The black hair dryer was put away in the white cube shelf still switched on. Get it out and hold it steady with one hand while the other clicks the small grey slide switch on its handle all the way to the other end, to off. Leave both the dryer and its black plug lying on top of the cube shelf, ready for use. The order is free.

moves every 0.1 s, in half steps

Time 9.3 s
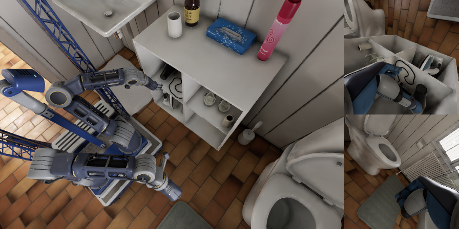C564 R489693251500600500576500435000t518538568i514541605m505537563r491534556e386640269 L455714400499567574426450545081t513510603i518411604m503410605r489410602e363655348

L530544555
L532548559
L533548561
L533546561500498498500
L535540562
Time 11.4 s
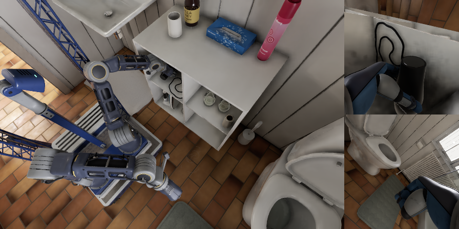C564 R489693251500600500576500435000t518537567i514540605m505537563r491534556e386640269 L475740442499568574425450545081t513510603i518411604m503411605r489410602e397659380

L499520523
hold
L498502502
hold
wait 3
L498496500
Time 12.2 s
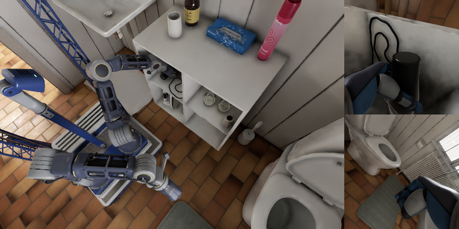C564 R489693251500600500576500435000t518537567i514540605m505537563r491534556e386640269 L475743445499568574425450545081t513510603i518411604m503411605r489410602e399660382

hold
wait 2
Lt500496501i500505501m500505500r500505500
hold
Li500506501m500505500r500505500
Lt500494500i500505500m500505500r500505500
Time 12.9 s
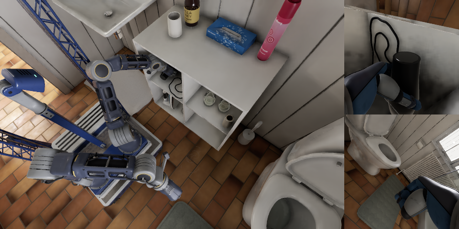C564 R489693251500600500576500435000t518537567i514540605m505537563r491534556e386640269 L475742445499568574425450545078t513507604i518417605m503415605r490415602e399660382

Lt500494500i500505500m500505500r500505500
Lt500495500i500504500m500505500r500505500
Lt499500500i500504500m500501500r500501500
Li500504500
Li500501500
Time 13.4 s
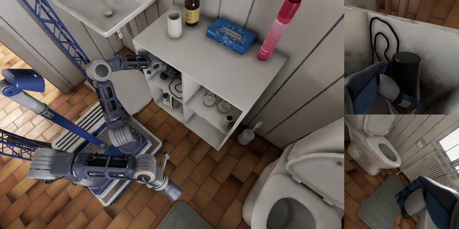C564 R489693251500600500576500435000t518537567i514540605m505537563r491534556e386640269 L475742445499568574425450545070t512504604i518423605m503419605r490419602e399660382

Lt501473500i500511500m500507500r500504500
Lt504450491i499525498m500515499r500507501
Lt506436477i499536493m500521497r500511501
Lt506438477
Lt506439476i499537492m501522497
hold
